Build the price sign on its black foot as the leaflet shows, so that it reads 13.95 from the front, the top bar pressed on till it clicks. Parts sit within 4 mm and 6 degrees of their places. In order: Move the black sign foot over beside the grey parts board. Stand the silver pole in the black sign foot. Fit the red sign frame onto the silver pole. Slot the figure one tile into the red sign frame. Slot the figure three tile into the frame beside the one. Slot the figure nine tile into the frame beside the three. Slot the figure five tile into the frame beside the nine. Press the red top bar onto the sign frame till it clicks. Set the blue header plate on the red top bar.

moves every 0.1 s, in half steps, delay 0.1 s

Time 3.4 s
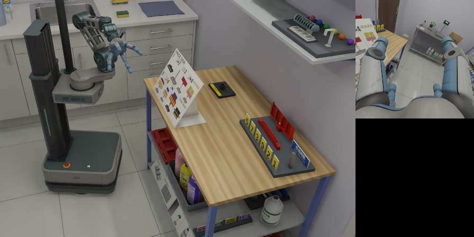C538 R438744692543526414413536467160t500407658i593500658m500593658r407500658e359734797

hold
R500496500
R500486500e500486500
R500470500e500468500
R500456500e500456500
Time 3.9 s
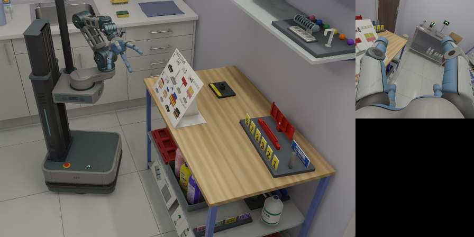C538 R438742692543526414413536467160t500407658i593500658m500593658r407500658e359733797

R500448500e500456500
R500448500e500458500
R500454500e500458500
R500460500e500458500
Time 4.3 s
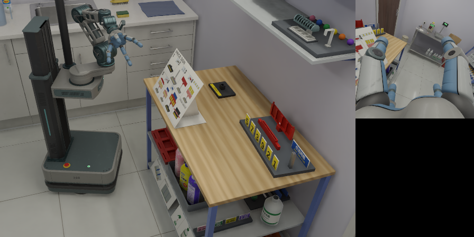C538 R438731692543526414413536467160t500407658i593500658m500593658r407500658e359724797

R500460500e500458500
R500460498e500458500
R500458498e500456500
R500454500e500454500
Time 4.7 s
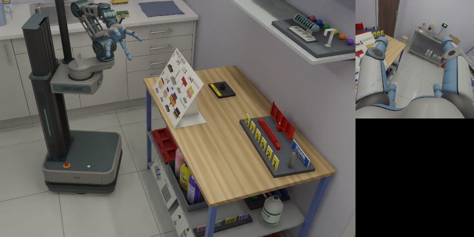C538 R438722692543526414413536467160t500407658i593500658m500593658r407500658e359715797

R500454500e500456500
R500464500e500458500
R500478500e498466500
R500490500
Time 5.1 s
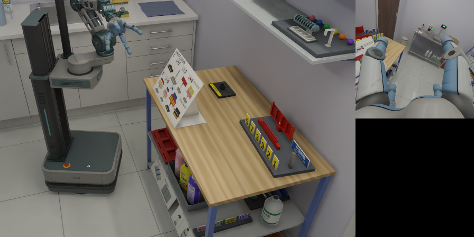C538 R438714692543527414413536467160t500407658i593500658m500593658r407500658e359705797

hold
hold
hold
hold
B500500497
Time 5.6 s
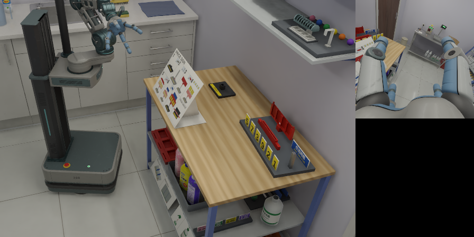C538 R438713692543526414413536467160t500407658i593500658m500593658r407500658e359703797

B501500490
B502500481
B502500472
B502500463
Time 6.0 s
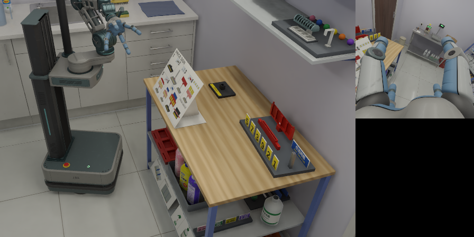C538 R436713689540526412411536471160t500407658i593500658m500593658r407500658e361703797

B503500456
R500500498 B504500449
B504500442
B505500436
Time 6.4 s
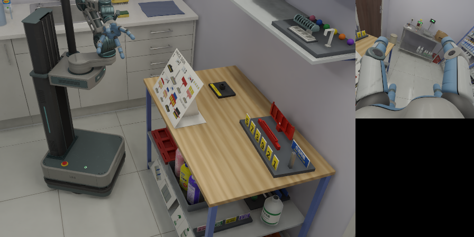C538 R428713676527526407408536484160t500407658i593500658m500593658r407500658e368704794

B505500432
B505500428
B506500424
B506500421
